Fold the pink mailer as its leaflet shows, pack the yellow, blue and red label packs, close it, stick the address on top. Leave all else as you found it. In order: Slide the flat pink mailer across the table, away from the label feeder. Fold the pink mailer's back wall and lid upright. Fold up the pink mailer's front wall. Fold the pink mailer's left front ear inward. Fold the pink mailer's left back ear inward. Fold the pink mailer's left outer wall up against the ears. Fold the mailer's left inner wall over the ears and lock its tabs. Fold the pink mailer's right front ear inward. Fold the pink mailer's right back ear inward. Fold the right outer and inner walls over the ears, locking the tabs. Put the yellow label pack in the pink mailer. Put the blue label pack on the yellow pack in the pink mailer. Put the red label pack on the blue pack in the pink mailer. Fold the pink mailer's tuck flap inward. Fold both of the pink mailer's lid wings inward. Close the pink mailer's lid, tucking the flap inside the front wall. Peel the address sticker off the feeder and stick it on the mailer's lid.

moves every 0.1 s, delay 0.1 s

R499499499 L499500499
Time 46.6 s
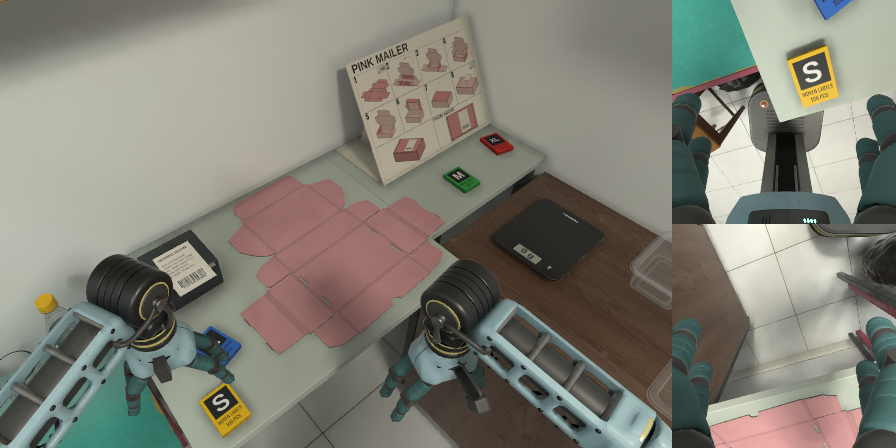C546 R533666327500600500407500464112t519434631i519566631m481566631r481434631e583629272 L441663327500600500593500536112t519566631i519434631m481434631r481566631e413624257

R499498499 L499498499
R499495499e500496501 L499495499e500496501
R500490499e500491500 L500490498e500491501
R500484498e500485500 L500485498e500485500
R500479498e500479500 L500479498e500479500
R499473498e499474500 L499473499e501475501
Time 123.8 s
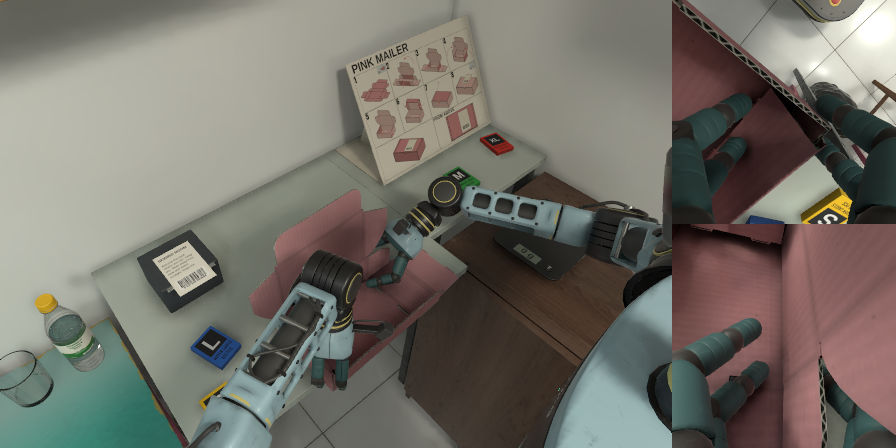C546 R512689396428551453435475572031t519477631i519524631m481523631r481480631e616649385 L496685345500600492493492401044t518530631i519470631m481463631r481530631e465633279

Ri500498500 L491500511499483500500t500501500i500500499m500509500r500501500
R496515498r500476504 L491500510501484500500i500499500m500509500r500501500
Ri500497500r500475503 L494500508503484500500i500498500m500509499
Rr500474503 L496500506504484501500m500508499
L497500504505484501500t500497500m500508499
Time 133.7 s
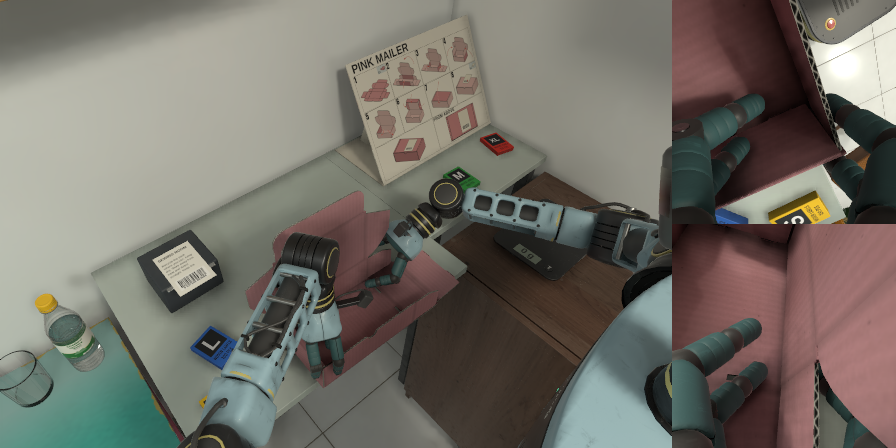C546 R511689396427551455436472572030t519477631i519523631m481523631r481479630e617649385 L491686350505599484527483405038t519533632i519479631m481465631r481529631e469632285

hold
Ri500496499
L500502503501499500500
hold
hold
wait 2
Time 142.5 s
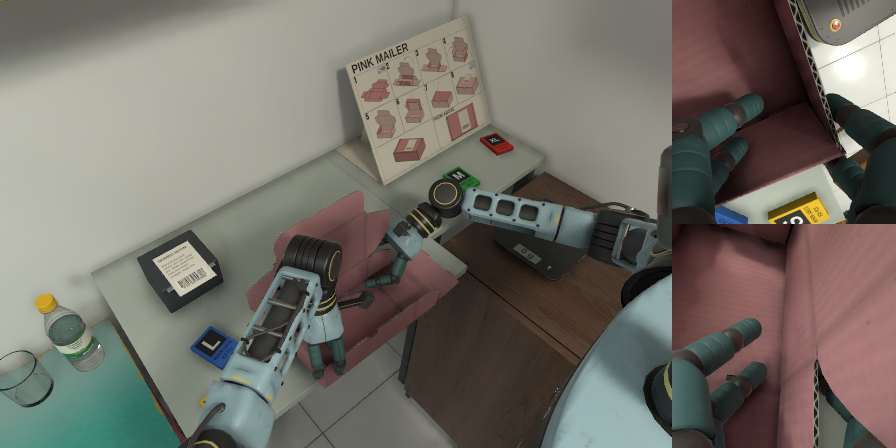C546 R511689396427551455436472572030t519477631i519523631m481523631r481479630e617649385 L492686350504599487527486405039t519533632i519478631m481463631r481530631e469633284

Rr500468503
hold
hold
Ri500498500
hold
hold
hold
hold
hold
L501501503501499500500
Ri500498499
hold
hold
hold
hold
hold
hold
hold
Rr500469503
Ri500498500
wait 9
L501501503501499501500
hold
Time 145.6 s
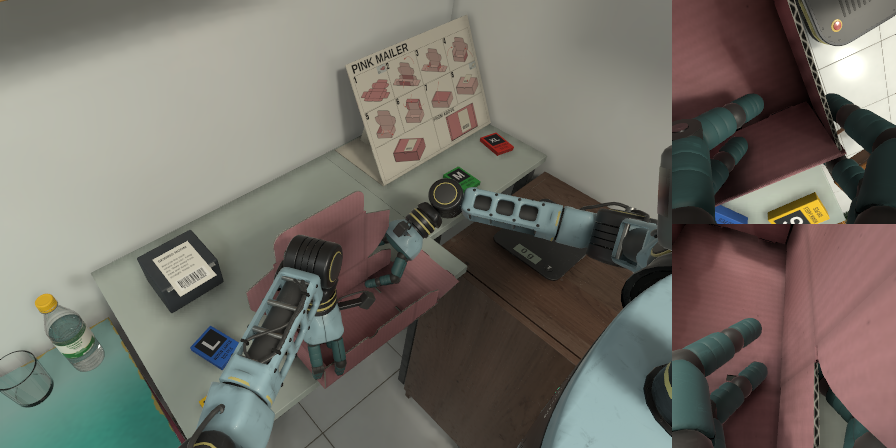C546 R511689396427551455436472572030t519477631i519523631m481523631r481479630e617649385 L492686350504599487528487405039t519533632i519478631m481463631r481530631e468633284

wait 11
Ri500497499
hold
hold
hold
hold
hold
Ri500498500
hold
hold
hold
hold
hold
hold
hold
hold
hold
L498502500501503500500t500497499i500498500r500498499
Rr500470503 L496502497501508500500t500501500i500492501m500499500r500502500
L494503495502515500500t500505500i500486501m500498500r500507500
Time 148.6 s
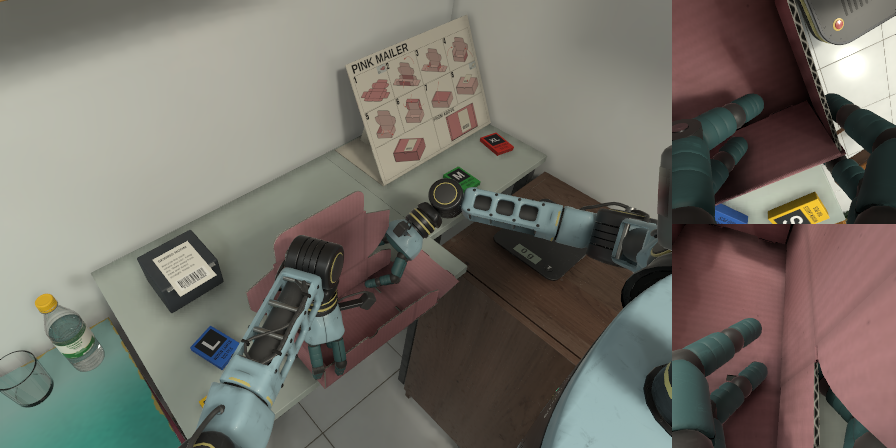C546 R511689396427551455436472572030t519477631i519523631m481523631r481479630e617649385 L492686350503599488527488405039t519533632i519478631m481463631r481530631e468633284

L491503494502520500500t500506500i500485500r500509500
L490503494503523500500t499506500e491495490
L489503495503525500500t499504499m500498500e491494490
L489504496503525500500t500501500
L488504498503526499500
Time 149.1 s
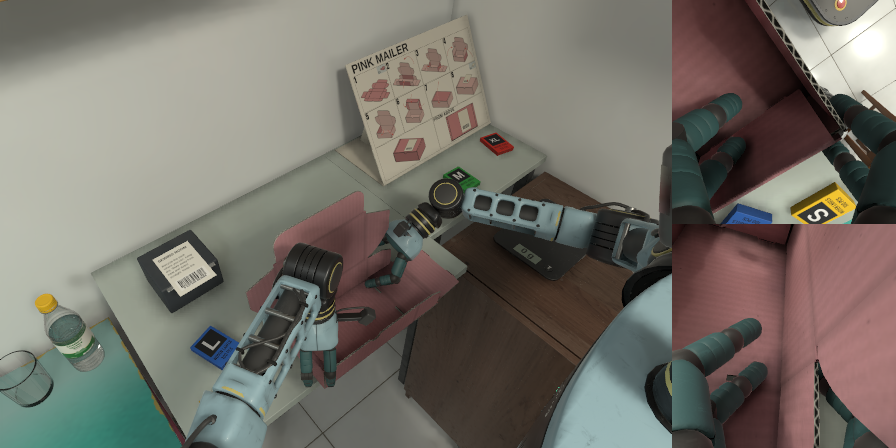C546 R511689396427551455436472572030t519477631i519523631m481523631r481479630e617649385 L489686348500600491503491400062t518540631i519462631m481462631r481538631e465632280

L488504499503525499500
Ri500497499 L488504500503525499500
L487505500504525499500
L487505501504525499500m500501500
L487505502504526498500
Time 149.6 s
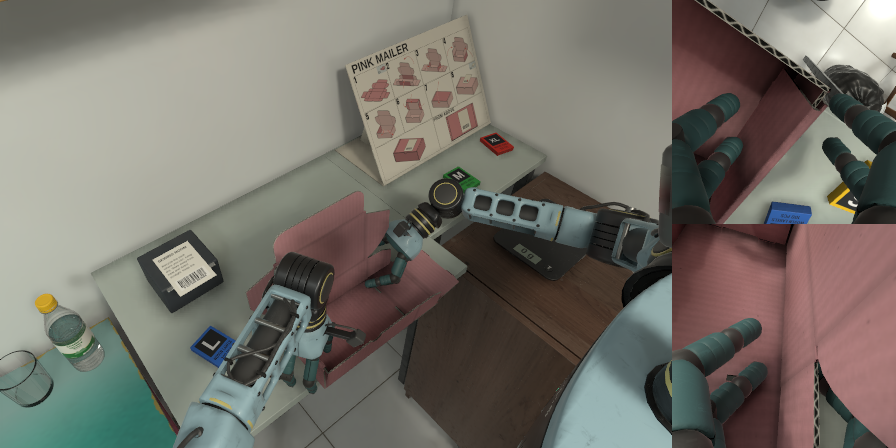C546 R511689396427551454436472572030t519477631i519523631m481523631r481479630e617649385 L485687347499600496469496405062t519539631i519461631m481459631r481539631e463630276

L487505503503526498500m500502500
L487505504503525498500
L486505505503525498500m500503500
Ri500498499 L486504506503525497500
L487504506503524497500
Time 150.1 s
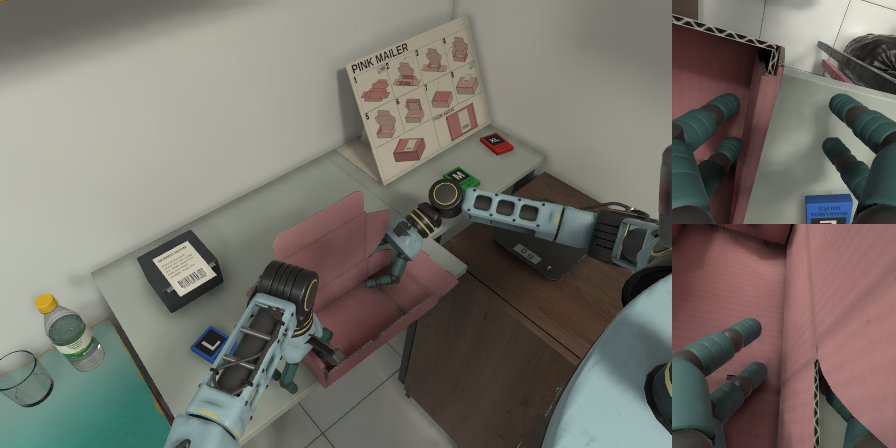C546 R511689396427551455436472572030t519477631i519523631m481523631r481479630e617649385 L481689348501600501438502421062t519539631i519461631m481459631r481539631e461630273

L490503505502518498500m500504501
hold
Lm500504500
L498502501
Ri500497500
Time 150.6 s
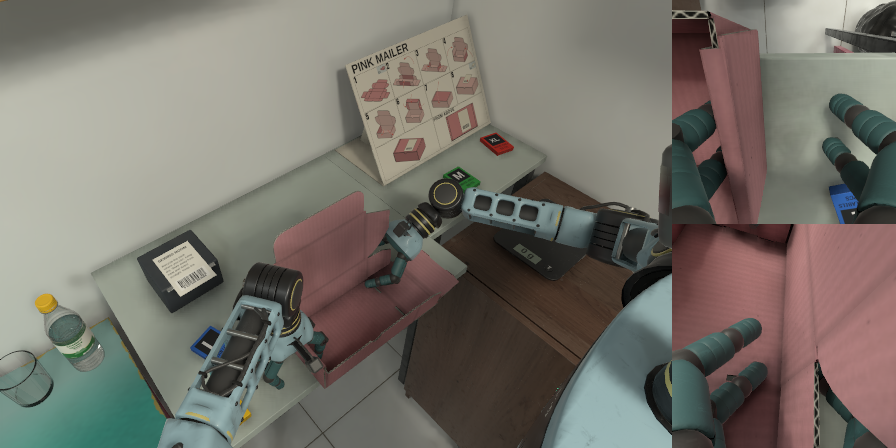C546 R511689396427551455436472572030t519477631i519523631m481523631r481479630e617649385 L478690349504600504422505437063t519539631i519460631m481461632r481539631e461630273

hold
L499501501500498500500
L500501501500492499500
L502501502500484499500
L503501503500478500500e501500502
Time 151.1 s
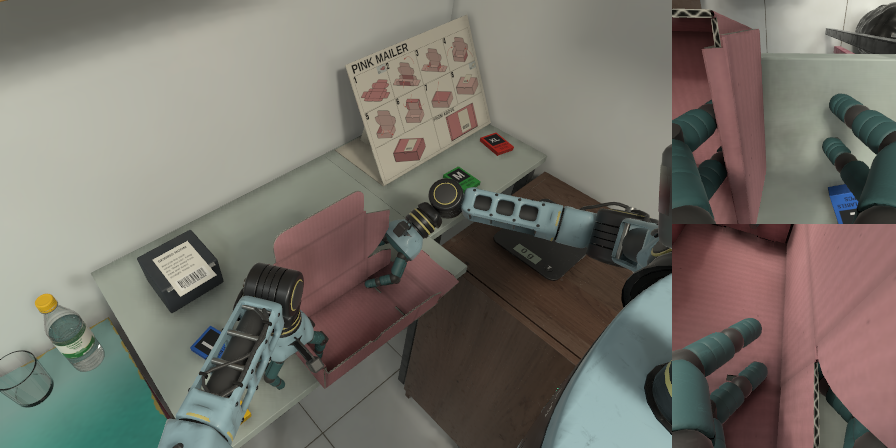C546 R511689396427551455436472572030t519477631i519523631m481523631r481479630e617649385 L478690349504600504425506435063t519539631i519461631m481461631r481539631e461630273

L504501503500475500500
L505501503500475500500
L505501503500474499500
L505501503500474500500m500502500
L504501503500475500500
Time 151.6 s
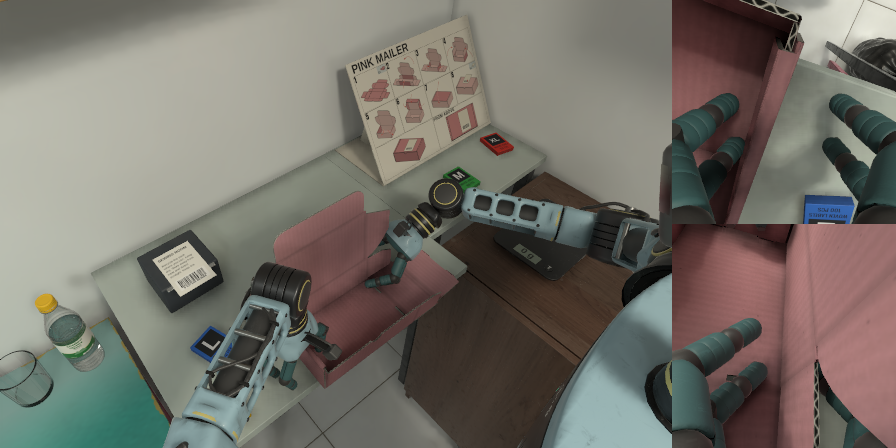C546 R511689396427551455436472572030t519477631i519523631m481523631r481479630e617649385 L480690350503600505450506414063t519539631i519461631m481461631r481539631e461630273

L503500503500482500500
hold
L499501501
Lm500501500
hold
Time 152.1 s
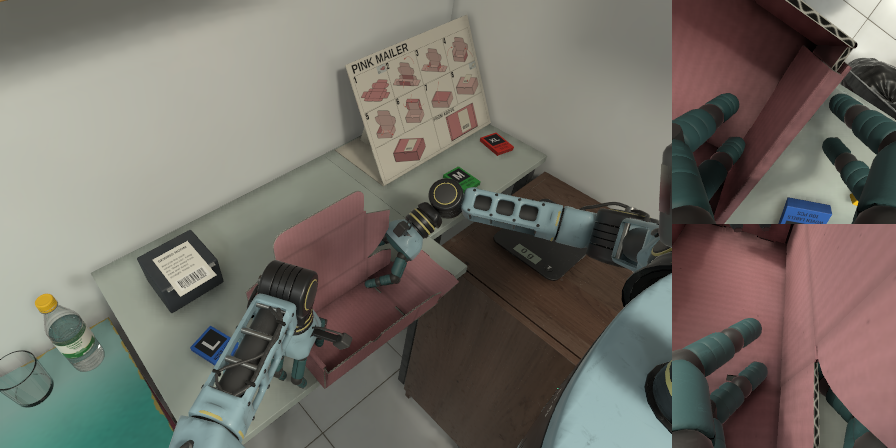C546 R511689396427551455436472572030t519477631i519523631m481523631r481479630e617649385 L482690350501600506467506406063t519539631i519461631m481461631r481539631e462632274

L498501501
Lt500490500i500508500r500492500
Lt500484501i500509501r500491501
Ri500498499 Lt500486502i500507502r500491501
Lt500487501i500506502r500491501
Lt500485499i500507501r500491500
Lt500484498i500509501r500490500
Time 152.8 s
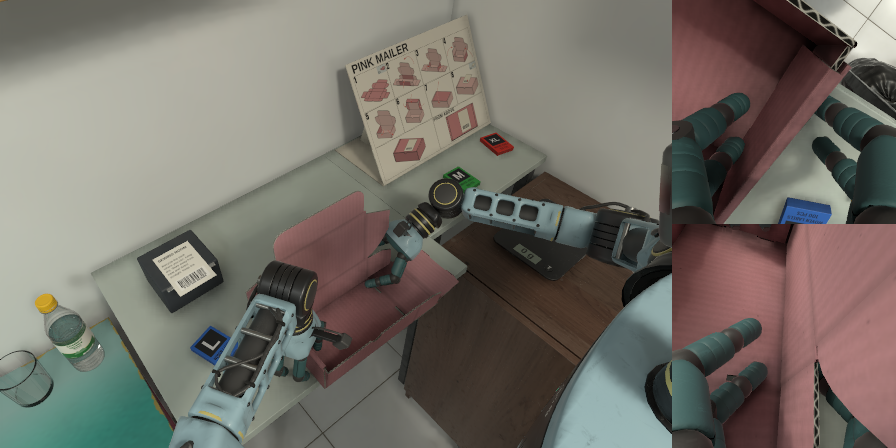C546 R511689396427551455436472572030t519477631i519523631m481523631r481479630e617649385 L482690351501600506467506406036t519522633i519469633m481461631r481528632e462632274

Ri500498500 Li500509500r500490499
Lt500492499i500510500r500490499
Lt499489497i500510499
Lt499487495i500510498
Lt499485493i500510498
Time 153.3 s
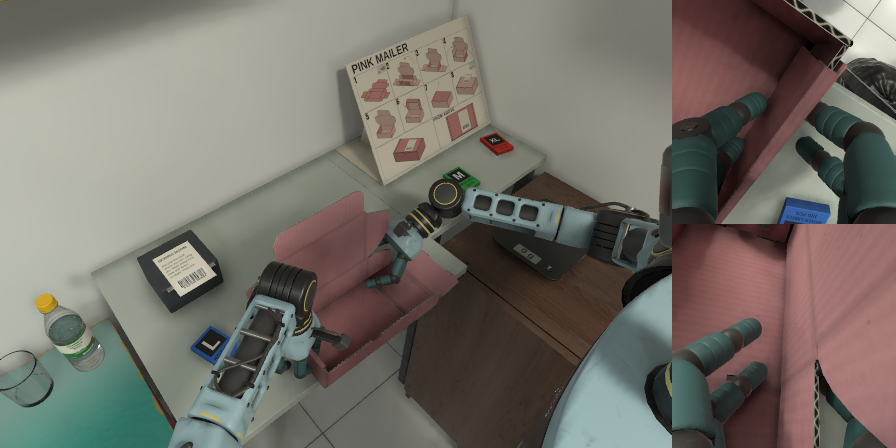C546 R511689396427551455436472572030t519477631i519523631m481523631r481479630e617649385 L481690350501600506467506406014t519511633i519481633m481461631r481516631e462632274

Lt500484492i500511498
Lt500484491i500511497
L500500503500499499500t501484491i500512497
hold
hold
L501501504501507499500t501500500
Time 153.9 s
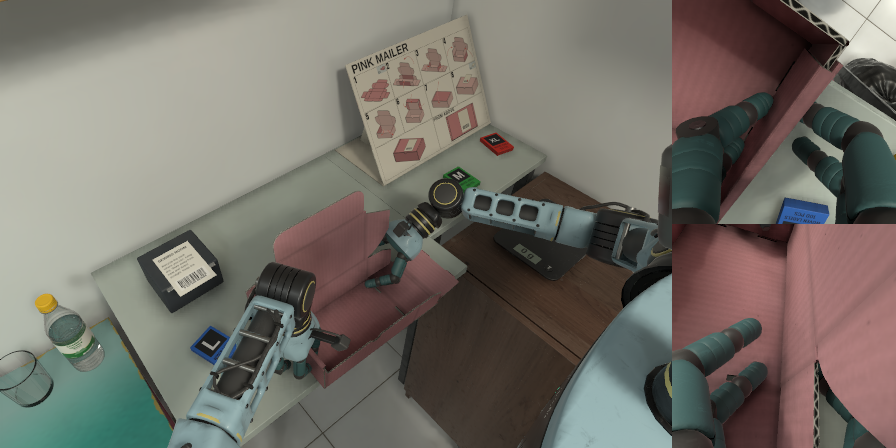C546 R511689396427551455436472572030t519477631i519523631m481523631r481479630e617649385 L481690350502600505467506406007t518508631i519485633m481461631r481514631e462632273

L501501505502515499500
L500502506503522498500t501499500
L500502505504525497500t501495499
L500502505505525497500t500492498
Ri500497499 L500502505505526496500t499489497
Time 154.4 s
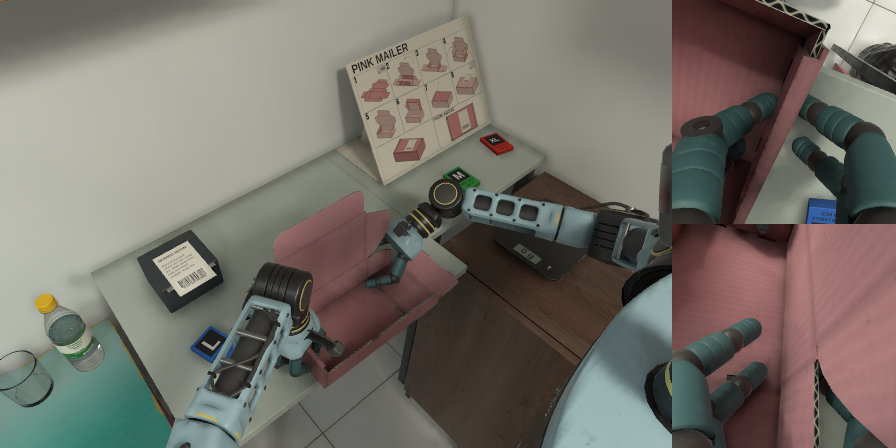C546 R511689396427551455436472572030t519477631i519523631m481523631r481479630e617649385 L482690352506599509444510418007t520511632i519488633m481462631r481514631e462631273

L500502505505526496500
L501502505504525496500
L501502504503518497500t499498498
Ri500497500r500471504 Lt498498497
Lt498497496
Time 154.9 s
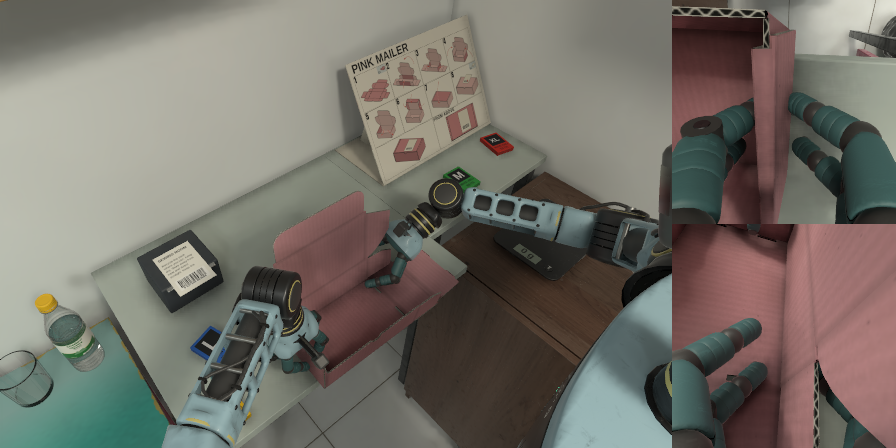C546 R511689396427551455436472572030t519477631i519523631m481523631r481479630e617649385 L482690353513599511424517438006t519510632i519488633m481462631r481514631e462632272

Lt498495496
Lt499493497
Rr500470503 Lt500490497
hold
Ri500497499
Rr500469503 Lt502498501i500505497m500511500r500494500
Lt502497501i500507496m500507502
Lt502496501i500509496m500507502
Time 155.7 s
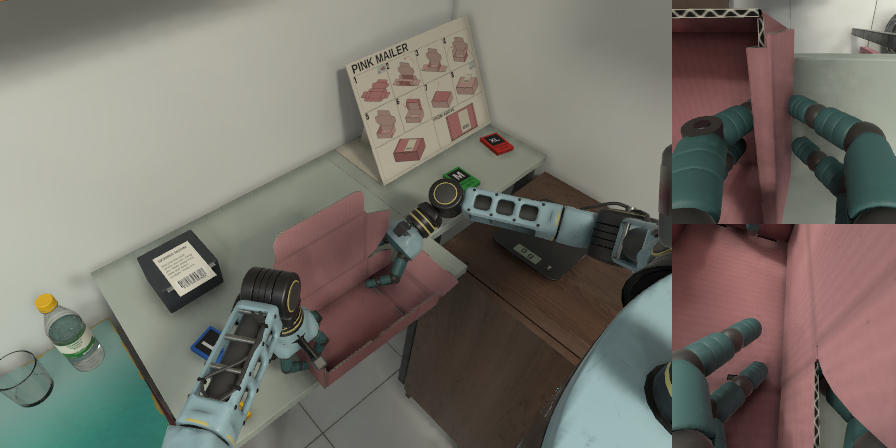C546 R511689396427551454436473572030t519477631i519523631m481523631r481479630e617649385 L482690353513598511423517438005t518509631i519488633m481464631r481514631e461632272

Lt501494500i500512495m500507502r500496500
Lt500492498i500513495m500509501r500493499
Rr500468502 Lt499492496m500510500r500491498
Lt498492494m500510499r500490497
hold
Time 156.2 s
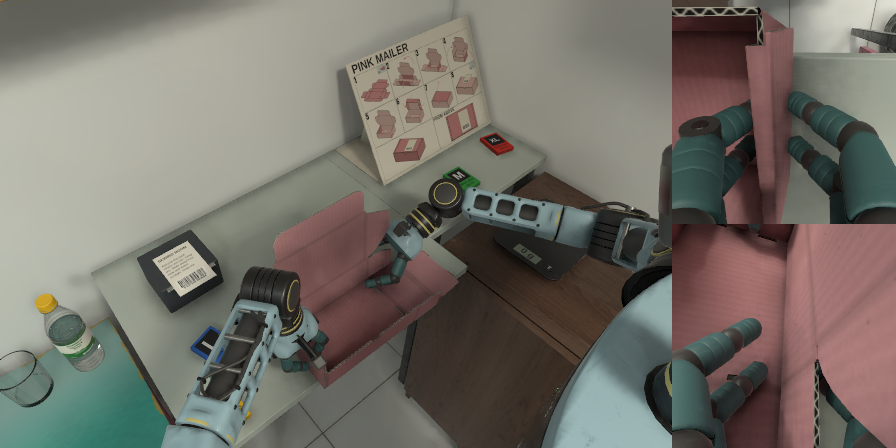C546 R511689396427551454436473572030t519477631i519523631m481523631r481479630e617649385 L482690353513599511423517438005t519508633i519488632m481476633r481509632e461632272

L500501502
Rr500468502 L500501502t500499500i500507497m500510498r500499498
Li500511496
Lt501499501i500513495m500508499r500500498
Lt501497499m500507499r500497497
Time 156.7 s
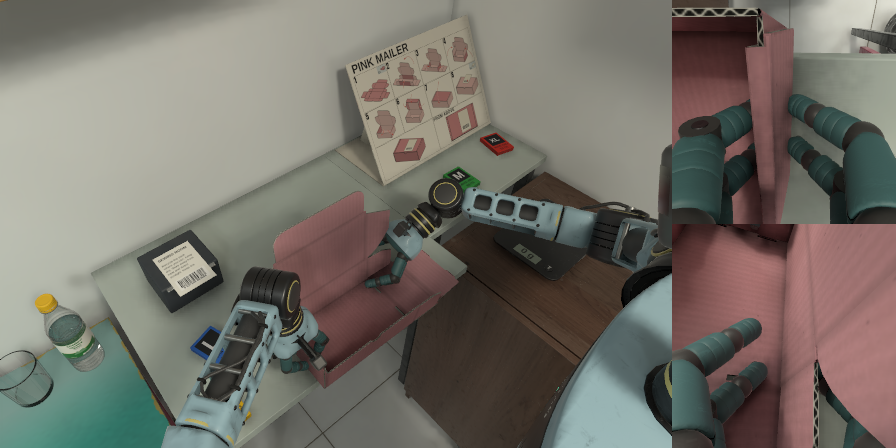C546 R511689396427551455436472572030t519477631i519523631m481523631r481479630e617649385 L482690353513598511423517438006t518510632i519488632m481488632r481511632e461632272

Rr500467502 Lt501494498i500513494m500509498r500494497
Lt501492497i500513494m500510497r500491497
hold
Lt499497499i500503499m500503499r500496501
L498502502t498495498i500505498m500505497r500494500
L497503502t498494497i500508497m500506497r500493500
Lt498492495i500511495m500508496r500491498
Lt499491495i500513494m500511495r500489496
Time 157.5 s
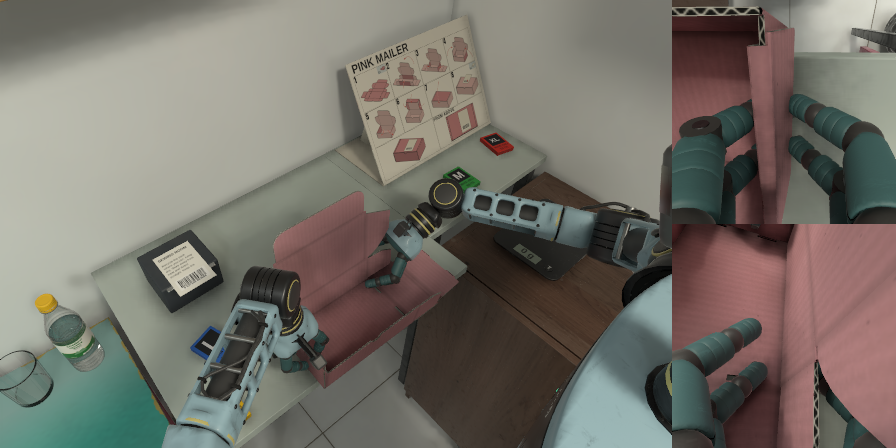C546 R511689396427551455436472572030t519477631i519523631m481523631r481479630e617649385 L482690353513598511423517438005t518509631i519488632m481488632r481510633e462632272

Lt499490495m500513494r500489495
hold
hold
Lt501497499i500510496m500509496r500490496
Lt501488495i500523489m500522489r500477488
Lt501480489i500534479m500533479r500466478
Lt500478487i500537475m500536476r500463474
Li500536475
hold
Lr500465475
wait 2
R502503502497502496500r500466502
R507492508493504493500
R518481519490504491500
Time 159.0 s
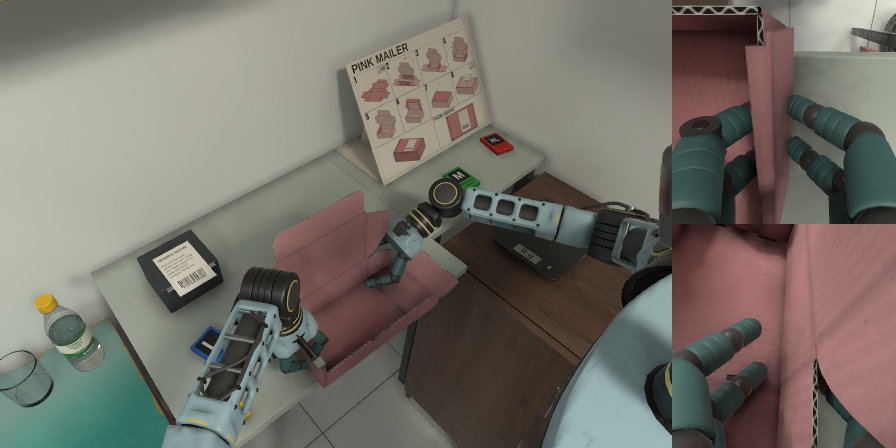C546 R511689396427551455436475573029t519477631i519522631m481523631r481478631e617649385 L482690353513598511423517438003t518508630i519489632m481489632r481508631e462632272

R532472530490503492500i500501500
R543464538490501495500r500497500
R550462538491500498500r500521499
R550462524492499500500r500527499e526475506
R547466504493499500500r500522498 Le499497501
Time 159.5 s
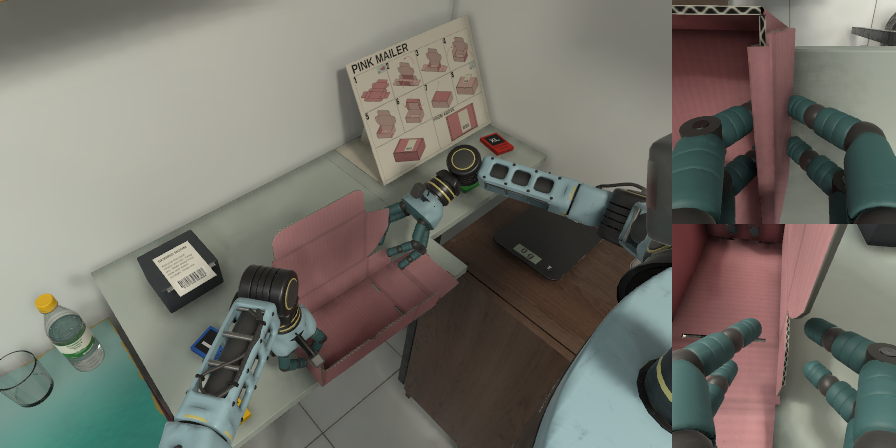C546 R524678408430551450437490577029t519477631i519522631m481523631r481460633e621642388 L481690354513599511423517438003t518508630i519489632m481489632r481508631e461632272

R535473473495499499500
R521481447496500497500r500506499
R504489429498499496500
R489495421499499495500
R475499421500499496500 Lr501466477
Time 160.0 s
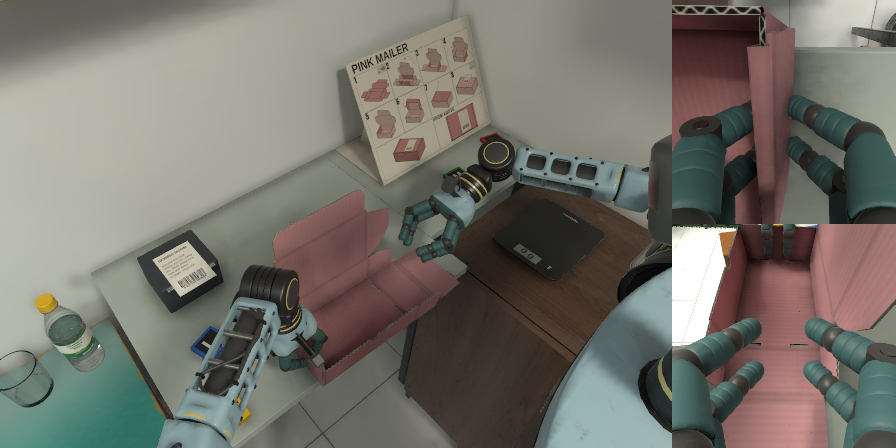C546 R534669396432551448437496578029t519477631i519522631m481523631r481476631e637631387 L482690354513599511423517438003t518508630i519489632m481489632r481508631e461631272

R466501423501499496500
R460502426502499497500
R458504429502500498500
R458510438502500498500
R459517447
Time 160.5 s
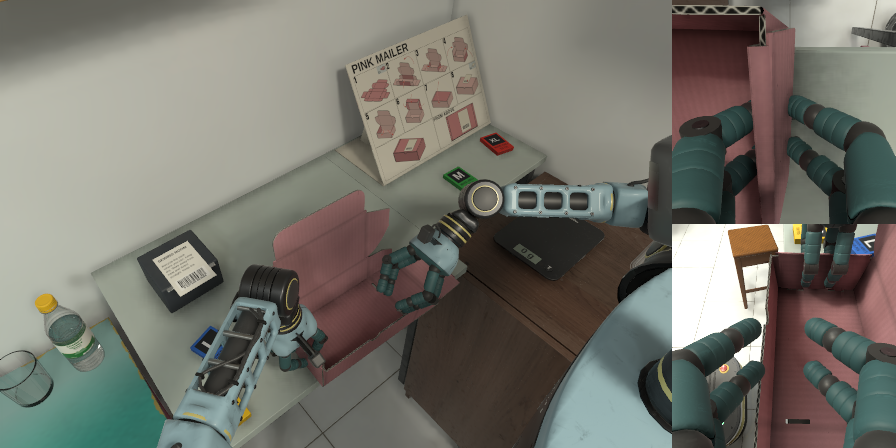C546 R520672365435556448437498577029t519477631i519522631m481523631r481477631e632637387 L482690354513599511423517438003t518508630i519489632m481489632r481508631e461631272

R460523458502500499500
R464526466502500499500
R474521477
hold
hold
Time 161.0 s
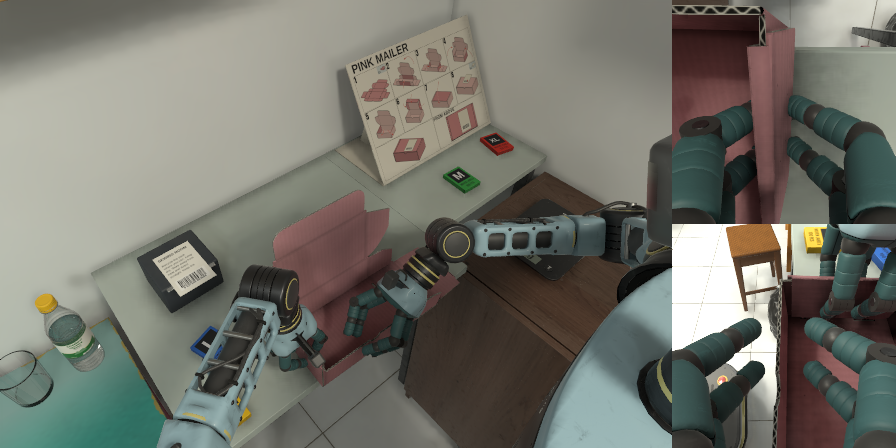C546 R508679353436558449436497577029t519477631i519522631m481523631r481477631e620648385 L482690354513598511423517438003t518508630i519489632m481489632r481508631e461631272

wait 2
Li501536475m501536475r501466477
R499500500
R496499503499501499500
R492499506497502499500
R491499507497503499500
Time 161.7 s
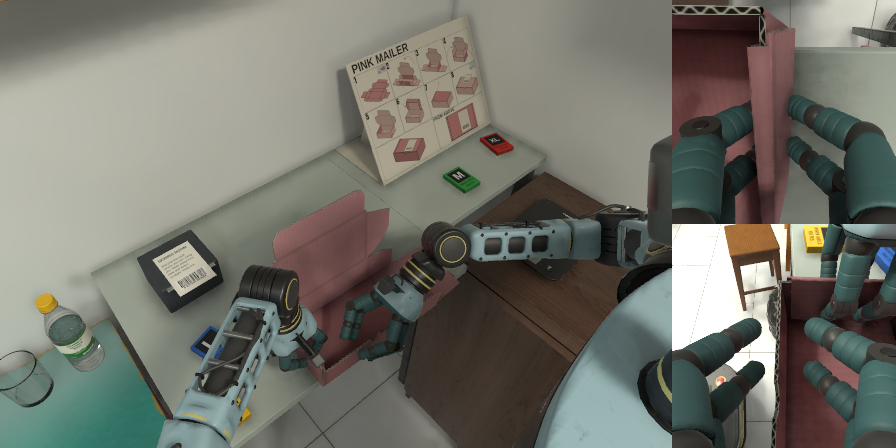C546 R507680353436558449437498577029t519477631i519522631m481523631r481477631e618649384 L482690354513598511423517438003t518508630i519489632m481489632r481508631e461631272

R492499507
R494499506
R495499506
R495500506
R495500506r500505499
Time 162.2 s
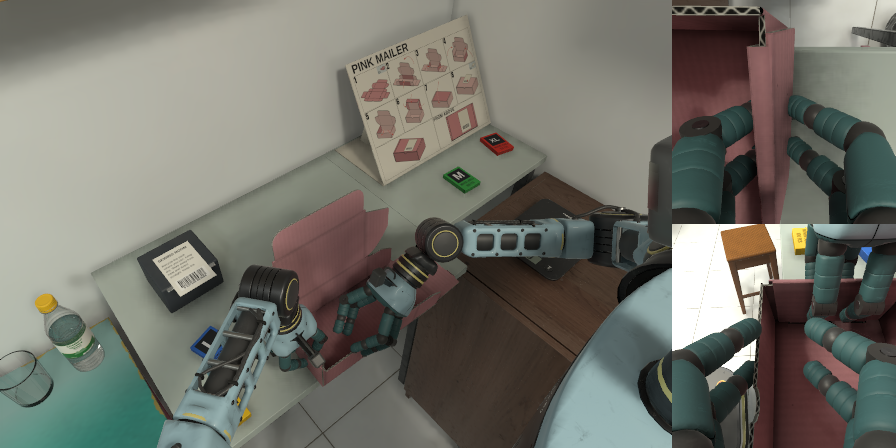C546 R504680355435557449438500579029t519477631i519522631m481523631r481473632e616650384 L481690354513598511423517438003t518508630i519489632m481489632r481508631e461631272

R495500505
Rr500509498
Rr500511498
Rr500514497
R499500500r500515497
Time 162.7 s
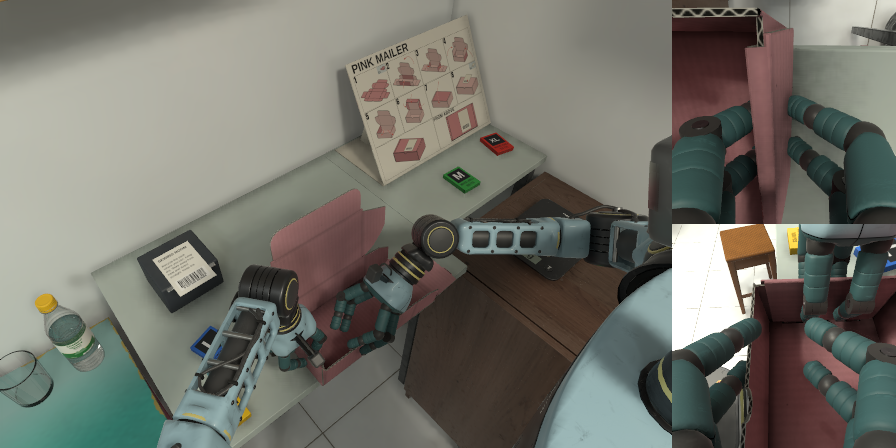C546 R503680357436557449438501579029t519477631i519522631m481523631r481469632e615650384 L481690354513599511424517438003t518508630i519489632m481489631r481508631e461631272

Rr500517497
Rr500517496
Rr500518496
Rr500519496
R497499502r500519496 Li501536475m501535476r501465477
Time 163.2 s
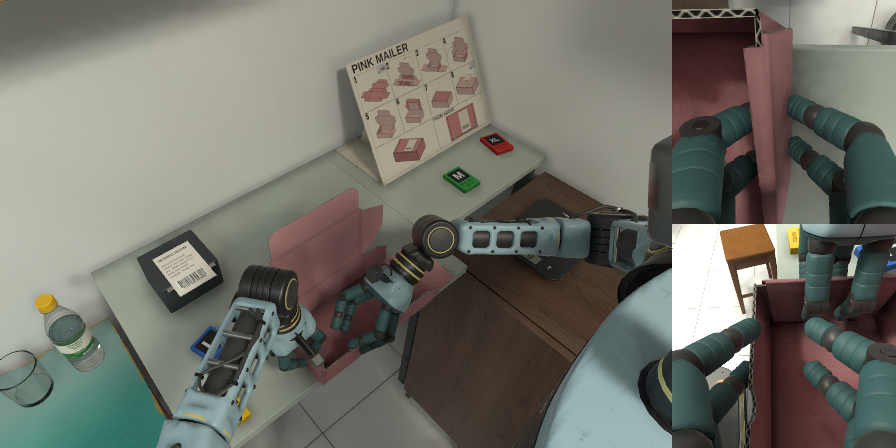C546 R503680357436557449438501579029t519477631i519522631m481523631r481472631e615650384 L481690354513599511424517438003t518508630i519489632m481490631r481508632e461631272

R495499504r500519496 Li501536475m501535476r501465477
R493499506r500519495 Li501536475m501535476r501465477
R492499506 Li501537475m501535476r501465477
R492500506r500519495 Li501537475m501535476r501465477
R493499506 Li501537474m501534476r501464476
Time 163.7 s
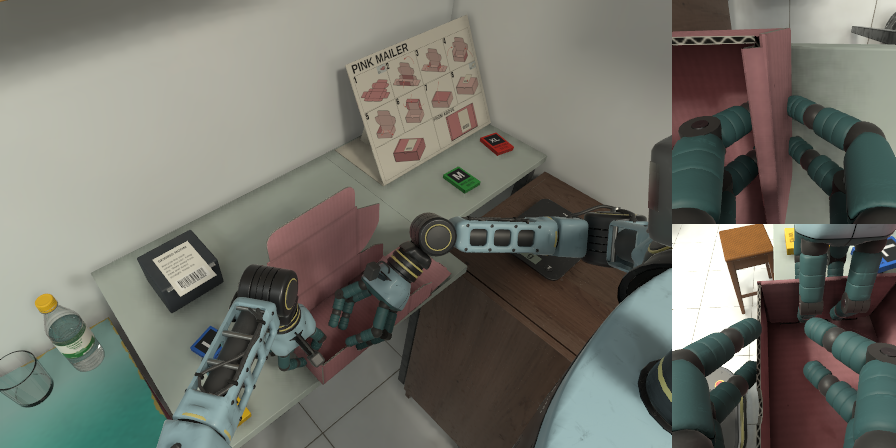C546 R502680358436557449438501579029t519477631i519522631m481523631r481475631e614650385 L481690354513599512424517437003t518508630i519489632m481490631r481509632e461631272

R494500505r500519495 Li501537474m501534476r501464476
Li501537475m501533477r501463476
R495500502r500521494 Li501537475m501533477r502463476
Li501537474m502533477r502463475
Rr500522494 Li502537474m502533477r502463475
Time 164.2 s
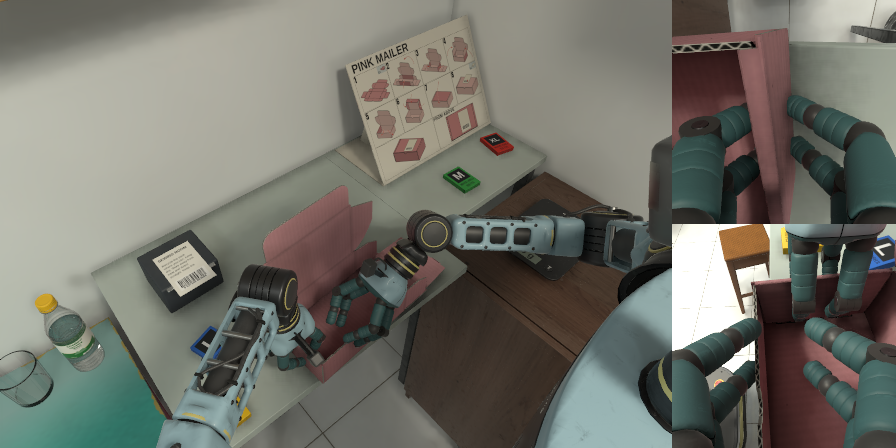C546 R501680360436557449438501579029t519477631i519522631m481523631r481474632e613650385 L480690354512599512424517437003t518507630i519489632m481491631r481510632e461631272

Li502537474m502532477r502463475
Rr500523493 Li502537474m502532477r502463475
Li502537474m502532477r502463475
R497500500t500493500i500508500m500507500r500517495 Li502537474m502532477r502463475
R503499496t500481500i500519500m500519500r500504498 Li502537474m502532477r502463475
R509496492500499502500t500475500i500526500m500525500r500493500 Lt499480489i502537474m502532478r502463475
R512484493496495506500r500488501 Li502537474m502532478r502463476
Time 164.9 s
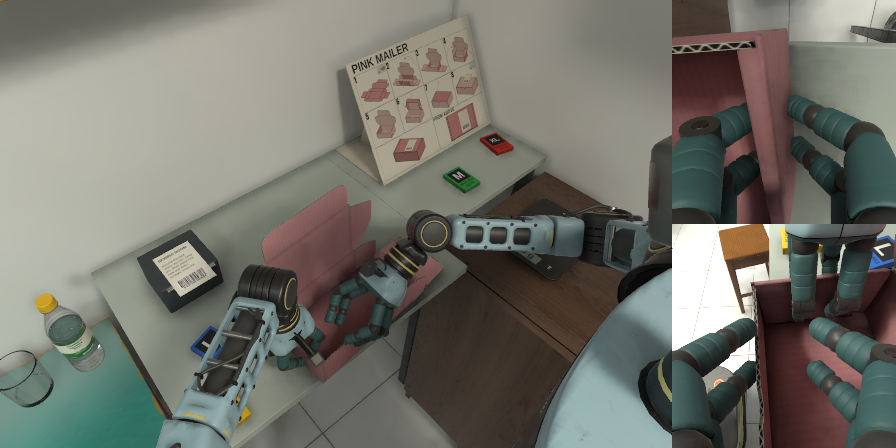C546 R501680360436558449438501579042t519470631i519528631m481529631r481474631e613650385 L480690354512599512424517437003t518508630i519489632m481492631r481511632e461631272

R509473497492491511500m500512500r500486501 L503501498500502499500i502537474m502533477r502463476
R495469505487490516500r500484500 Li502537474m502534476r502464476
R478473512484491519500i500502500r500487499 Li502536474m502534476r502464476
R463482515483494520500r500491499 Li502536474m502534476r502465476
R457490516483497518500 Li502536474m502534476r502465476
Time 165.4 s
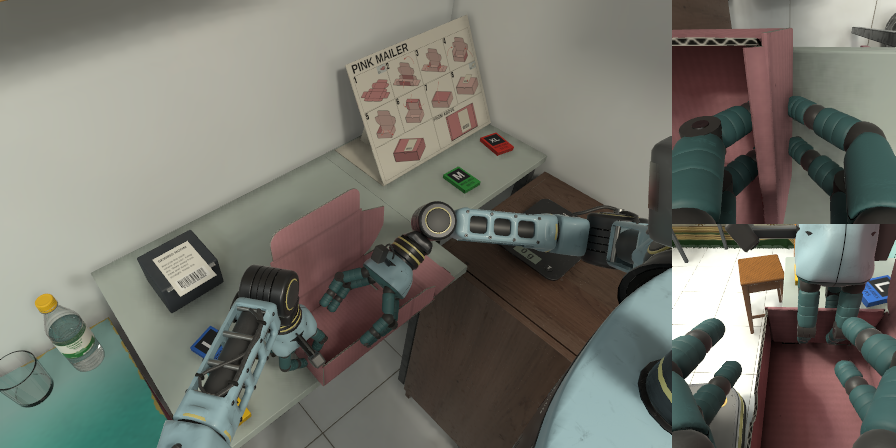C546 R500671360434539436430501572082t519451631i519549631m481549631r481455632e610653383 L481690354513598511423517438003t518508630i519489632m481490631r481509631e461631272

R467495511488499513500 Li502536474m502534476r502465476
R480498506 Li502536474m502534476r502465476
Li502536474m502534476r502465476
Li502536474m502534476r502465476
Li502537474m502534476r502464476
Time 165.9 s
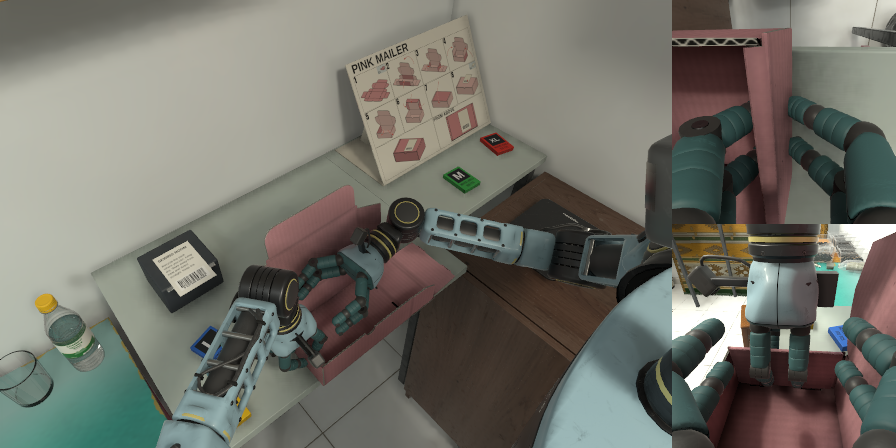C546 R490668364431521431429500570082t519451631i519549631m481549631r481452631e602657379 L481690354513598511423517438003t518508630i519489632m481490631r481509631e461631272

Li502537474m502534476r502464476
R498500497500500501500 Li502537474m502534476r502464476
R491501485498503502500e498504495 Li502537474m502534476r502465476
R482504472497506503500m500501499 Li502537474m502534476r502465476
R480510470497507502500 Li502537474m502534476r502465477
R482516476m500501500 Li502537474m502534476r502465477
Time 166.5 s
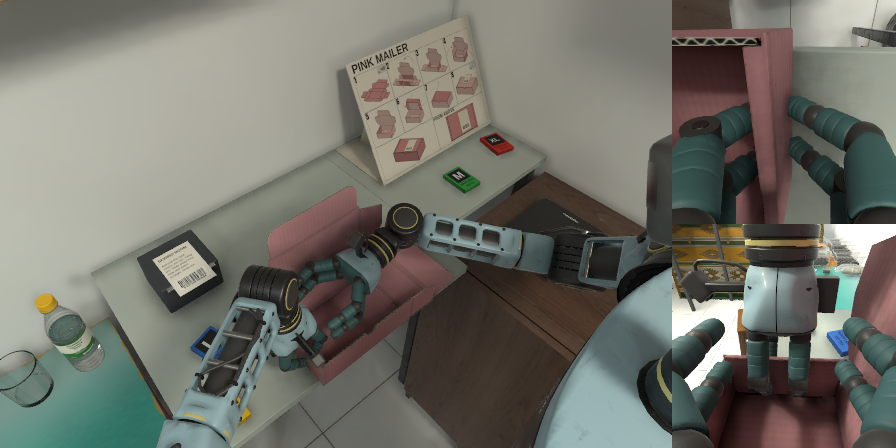C546 R488669360429519432431500572082t519451631i519549631m481549631r481452631e601658378 L481690354513598511423517438003t518508630i519489632m481490631r481509631e461631272

R489518486 Li502537474m502534476r502465477
R495518493500501501500 Li502537474m502534476r502465477
R499516497m500499500 Li502537474m502534476r502465477
R500515498 Li502536474m502534476r502465477
Rr500499500 Li502536474m502534476r502465477
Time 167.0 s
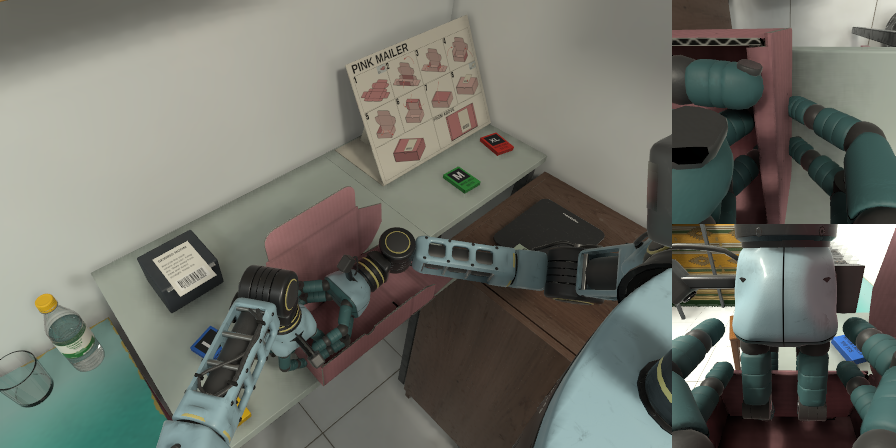C546 R483674355426516435434500575082t519451631i519549631m481550631r481452631e599661374 L481690354513598511423517438003t518508630i519489632m481490631r481509631e461631272

Li502536474m502534476r502465477
Li502536474m502534476r502465477
Li502536474m502534476r502465477
Rm500499501 L501501500i502537474m502534476r502465477
Li502537474m502534476r502465477
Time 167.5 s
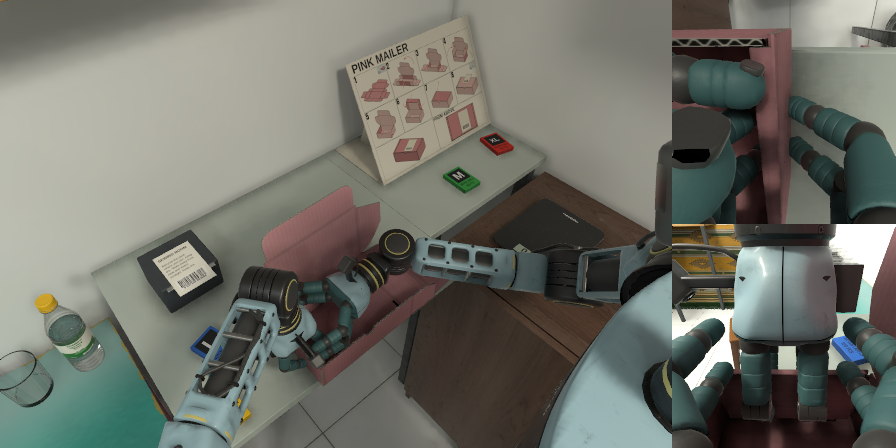C546 R483674355425515435434500575082t519451631i519549631m481550631r481451631e598662373 L481691354513598511423517438003t517508630i519489632m481490631r481509631e461631272

Rr500499500 Li502537474m502534476r502465477
Rm500498501 Li502537474m502534476r502465477
Lt500482490i502534477m502531479r502468480
R501514499r500498500 Lt500485492i502529482m502527484r502473485
Lt500488494i502526485m502523487r502477488
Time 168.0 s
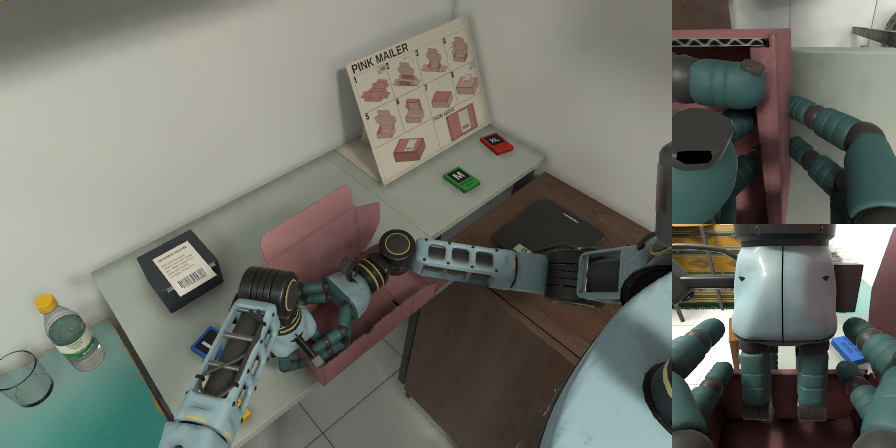C546 R483674355425515435435500576082t519451631i519549631m481549631r481451631e598662373 L481691354513598511423517438003t518508630i519489632m481490631r481509631e461631272

R501515499 Lt500490496i502523488m502520490r502479491
Lt500491496i502521489m502518490r502482492
Lt500492497i502520490m502517492r502483493
Li502519490m502516492r503484493
Lt500493497i502518491m503515492r503485494
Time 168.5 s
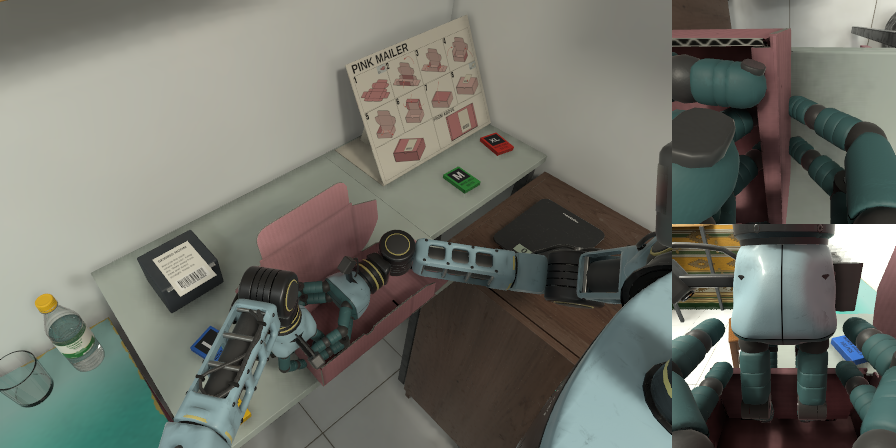C546 R483674355425515435435500576082t519451631i519549631m481549631r481451631e598662373 L481691353513599511423517438004t518509630i519489632m481490632r481510632e461631272

Lt500493498i503517492m503515493r503486495
Li503517492m503514493r503486495
Lt500494498i503517492m503514493r503486495
Li503517492m503514494r503486495
Rr500499501 Li503516492m503514494r503487495
Li503516492m503514494r503487495
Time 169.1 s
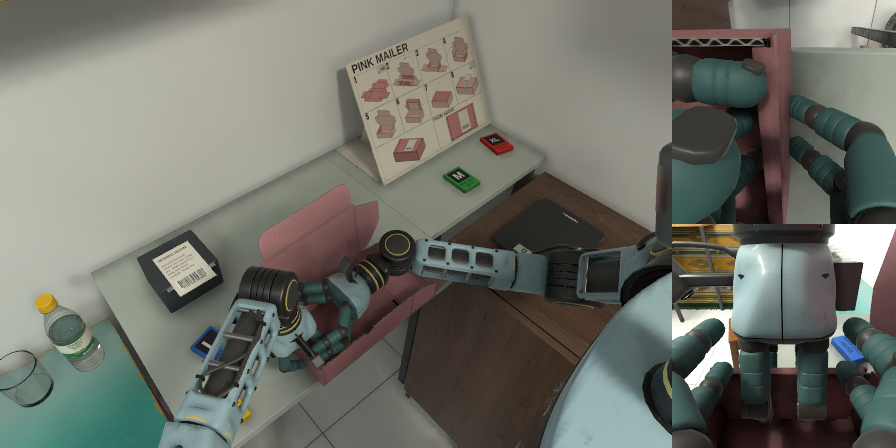C546 R483674355425515435435500576082t519451631i519549631m481549631r481451631e598662373 L481691353513599511423517438004t518509630i519489632m481489632r481510632e461631272

Li503516492m503514493r503487495
R502512500 Lt500492496i503520490m503517491r503483493
R507503503 Lt500485492i502530482m502527484r502473485
R515492508502499498500 Lt500479488i502537474m502535476r502465477
R535488516503500497500m500498500 L502500500i502538473m502536475r502465477
